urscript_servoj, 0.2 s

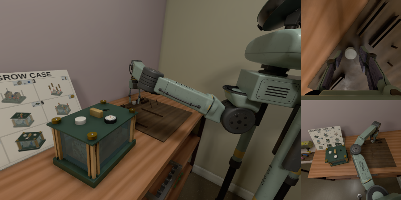R joints -9 105 94 71 74 91 5, 775 -281 40, -1 0 -100, -92 -39 1, 46. Torso joints 616. Base. Camera 401 586 395, 27 -90 -34, -94 -32 11
servoj([-0.1590, 1.8247, 1.6446, 1.2427, 1.2987, 1.5847, 0.0919])
rq_move(157)
set_torso([0.616])
set_base([0.000, 0.000, 0.0000])

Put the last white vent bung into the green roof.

servoj([-0.1607, 1.8211, 1.6467, 1.2463, 1.3014, 1.5798, 0.0904])
